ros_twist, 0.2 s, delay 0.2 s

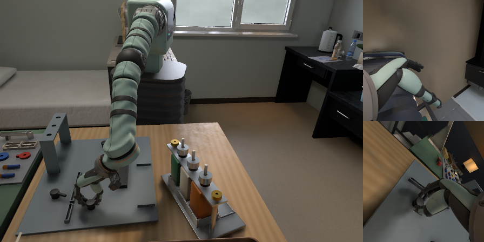R -38 -796 912, 0 0 -100, -100 -5 0, 22, tips 13 22 104, 20 57 105, 5 57 105. L 145 240 812, 82 -57 -10, -7 -27 96, 81, tips 13 10 103, 18 -89 104, 3 -90 105. Base. Camera 246 -1308 1469, -7 88 -47, 99 10 4

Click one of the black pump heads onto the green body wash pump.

right_twist: {linear: {x: -0.002, y: -0.002, z: 0.018}, angular: {x: 0.00, y: 0.00, z: 0.00}}
right_gripper: {position: 0.003}
right_thumb: {thumb_x: 0.008, thumb_y: 0.041, thumb_z: -0.016}
right_index: {index_x: -0.001, index_y: -0.021, index_z: -0.006}
right_middle: {middle_x: 0.000, middle_y: -0.020, middle_z: -0.008}
left_twist: {linear: {x: 0.000, y: 0.000, z: 0.000}, angular: {x: 0.00, y: 0.00, z: 0.00}}
left_gripper: {position: 0.081}
left_thumb: {thumb_x: 0.000, thumb_y: 0.000, thumb_z: 0.000}
left_index: {index_x: 0.000, index_y: 0.000, index_z: 0.000}
left_middle: {middle_x: 0.000, middle_y: 0.000, middle_z: 0.000}
cmd_vel: {linear: {x: 0.000, y: 0.000}, angular: {z: 0.00}}
